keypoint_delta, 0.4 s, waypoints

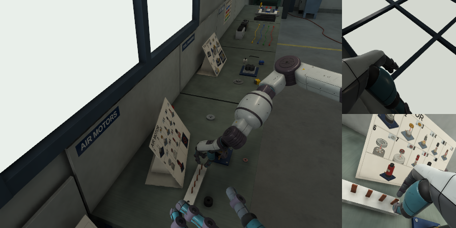R 143 941 895, -8 100 2, -83 -8 55, 8, tips 22 38 153, 23 78 155, 8 55 93. L 65 402 280, -51 -17 84, 75 39 53, 119, tips 21 14 152, 30 -130 154, 6 -130 154. Base. Camera 1003, -1 58 82, 100 2 0

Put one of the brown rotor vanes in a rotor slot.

R500506500504500498496500502t500500500i500500500m500500500 L500500500500500501500500500 B500500500
